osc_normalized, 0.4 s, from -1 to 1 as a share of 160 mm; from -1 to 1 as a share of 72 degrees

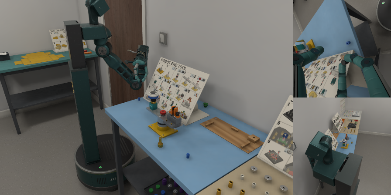R 248 -285 982, -20 -54 -82, 65 55 -53, 42, tips 0 -56 152, 12 7 153, -15 9 155. Base. Camera -225 -1610 1529, 33 84 -44, 93 -37 -2

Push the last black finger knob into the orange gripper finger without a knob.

[-0.140, -0.597, -0.036, -0.008, 0.091, 0.192, 0.63, 0.000, 0.000, 0.000, 0.000, 0.000, 0.000, 0.000, 0.000, 0.000, 0.000, 0.000, 0.000]
